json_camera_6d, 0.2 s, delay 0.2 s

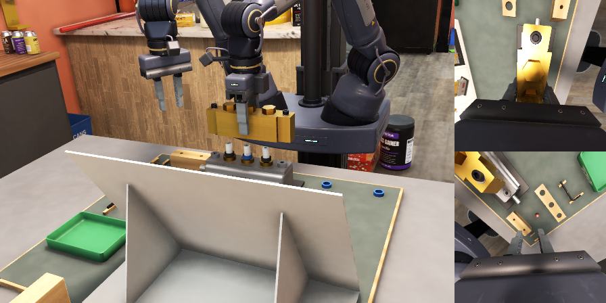R -134 -114 1088, 8 91 41, -88 25 -39, 32. L 48 -59 1002, 8 91 41, 44 -40 80, 44. Base. Camera 542, -8 -91 -41
{"right": {"position": [-0.134, -0.114, 1.088], "rotation": [0.462, 0.330, -0.823, -0.883, 0.254, -0.394], "gripper": 0.032}, "left": {"position": [0.048, -0.059, 1.002], "rotation": [-0.895, -0.118, 0.431, 0.440, -0.400, 0.804], "gripper": 0.044}, "base": [0.000, 0.000, 0.000]}

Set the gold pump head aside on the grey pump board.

{"right": {"position": [-0.058, -0.092, 1.056], "rotation": [0.043, 0.408, -0.912, -0.996, 0.090, -0.006], "gripper": 0.032}, "left": {"position": [0.092, -0.021, 0.928], "rotation": [-0.895, -0.118, 0.430, 0.439, -0.399, 0.805], "gripper": 0.034}, "base": [0.000, 0.000, 0.000]}
